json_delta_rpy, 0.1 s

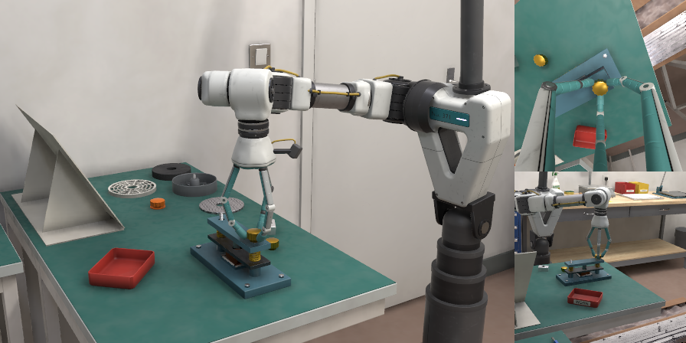R 672 -5 110, 0 0 -100, 90 44 0, 27, tips 0 -20 199, 17 10 199, -17 10 200. Camera 1344 970 607, -55 -78 -30, -82 57 -1

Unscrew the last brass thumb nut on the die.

{"arm": {"position": {"x": 0.1, "y": 0.3, "z": 0.4}, "rotation": {"roll": 0.0, "pitch": 0.0, "yaw": -6.7}, "index": {"index_x": 0.6, "index_y": 1.1, "index_z": 0.2}}}
